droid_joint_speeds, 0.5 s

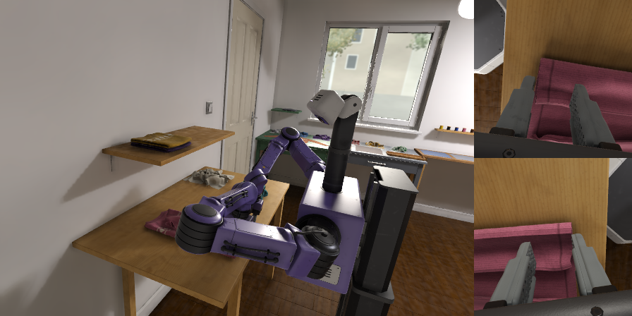R joints 128 37 60 133 80 79 152, 353 -93 54, 11 -1 -99, -99 -7 -10, 40. L joints 106 34 79 129 -57 -97 35, 348 52 54, 10 0 -99, 99 1 10, 40. Torso joints 591. Base. Camera 74 826 638, 34 -90 -29, -93 -37 7

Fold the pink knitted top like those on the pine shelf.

[-0.03, -0.01, -0.02, 0.02, -0.06, -0.04, 0.10, 0.57, -0.03, 0.00, -0.03, 0.01, -0.07, 0.03, -0.01, 0.58, 0.000, 0.000, 0.000, 0.000]
